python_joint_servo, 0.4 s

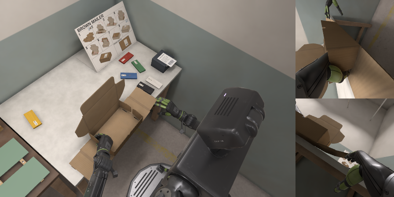R joints -27 4 21 88 142 -53 -134, 356 -281 785, 87 24 -44, 42 12 90, 96, tips 15 -10 124, 21 103 125, 4 103 126, -13 104 122, -28 102 103. L joints 44 52 -81 112 19 -28 -17, 462 118 822, 70 5 -71, -4 100 4, 0, tips 17 -40 124, 23 -51 124, 4 -51 126, -12 -51 121, -27 -50 109. Torso joints 450. Base. Camera 122 365 1883, 24 -50 -83, -79 -59 13
right.servo_j([-0.465, 0.064, 0.375, 1.543, 2.476, -0.919, -2.332])
right.gripper.move(0.096)
right.move_thumb(0.015, -0.010, 0.124)
right.move_index(0.021, 0.103, 0.125)
right.move_middle(0.004, 0.103, 0.126)
right.move_ring(-0.013, 0.104, 0.122)
right.move_little(-0.028, 0.102, 0.103)
left.servo_j([0.770, 0.899, -1.413, 1.954, 0.324, -0.485, -0.304])
left.gripper.move(0.000)
left.move_thumb(0.017, -0.040, 0.124)
left.move_index(0.023, -0.051, 0.124)
left.move_middle(0.004, -0.051, 0.126)
left.move_ring(-0.012, -0.051, 0.121)
left.move_little(-0.027, -0.050, 0.109)
torso.move(0.450)
base.move(0.000, 0.000, 0.000)

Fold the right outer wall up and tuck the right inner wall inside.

right.servo_j([-0.590, 0.408, 0.231, 1.897, 2.322, -0.585, -1.913])
right.move_thumb(0.015, -0.009, 0.124)
right.move_index(0.021, 0.103, 0.126)
right.move_middle(0.004, 0.103, 0.125)
right.move_little(-0.028, 0.102, 0.104)
left.servo_j([0.765, 0.898, -1.426, 1.937, 0.331, -0.480, -0.307])
left.move_thumb(0.019, -0.071, 0.108)
left.move_index(0.020, -0.038, 0.117)
left.move_middle(0.005, -0.042, 0.121)
left.move_ring(-0.012, -0.048, 0.120)
left.move_little(-0.027, -0.049, 0.108)
